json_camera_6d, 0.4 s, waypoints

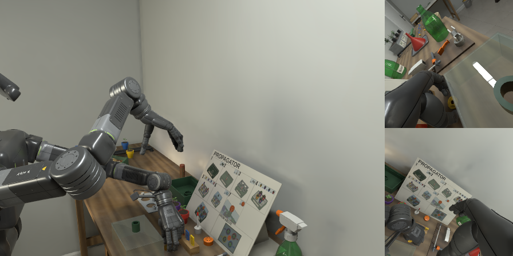R -102 68 1070, 1 97 25, 93 -10 35, 96, tips 15 -12 123, 21 106 124, 4 106 125, -13 107 122, -28 104 102. L -85 412 1173, 1 97 26, -45 -23 86, 37, tips 16 -21 124, 24 -73 125, 6 -74 125, -10 -40 66, -21 -39 60. Base. Camera 713, -1 -97 -25
{"right": {"position": [-0.102, 0.068, 1.070], "rotation": [-0.368, -0.228, 0.901, 0.930, -0.100, 0.354], "gripper": 0.096, "thumb": [0.015, -0.012, 0.123], "index": [0.021, 0.106, 0.124], "middle": [0.004, 0.106, 0.125], "ring": [-0.013, 0.107, 0.122], "little": [-0.028, 0.104, 0.102]}, "left": {"position": [-0.085, 0.412, 1.173], "rotation": [-0.892, 0.126, -0.434, -0.452, -0.227, 0.862], "gripper": 0.037, "thumb": [0.016, -0.021, 0.124], "index": [0.024, -0.073, 0.125], "middle": [0.006, -0.074, 0.125], "ring": [-0.010, -0.040, 0.066], "little": [-0.021, -0.039, 0.060]}, "base": [0.000, 0.000, 0.000]}

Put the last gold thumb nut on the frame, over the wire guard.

{"right": {"position": [-0.102, 0.068, 1.070], "rotation": [-0.368, -0.227, 0.902, 0.930, -0.100, 0.354], "gripper": 0.096, "thumb": [0.015, -0.012, 0.123], "index": [0.021, 0.106, 0.124], "middle": [0.004, 0.106, 0.125], "ring": [-0.013, 0.107, 0.122], "little": [-0.028, 0.104, 0.102]}, "left": {"position": [-0.085, 0.420, 1.175], "rotation": [-0.891, 0.126, -0.436, -0.454, -0.225, 0.862], "gripper": 0.023, "thumb": [0.015, -0.028, 0.124], "index": [0.024, -0.064, 0.125], "middle": [0.006, -0.065, 0.125], "ring": [-0.010, -0.040, 0.065], "little": [-0.021, -0.039, 0.059]}, "base": [0.000, 0.000, 0.000]}
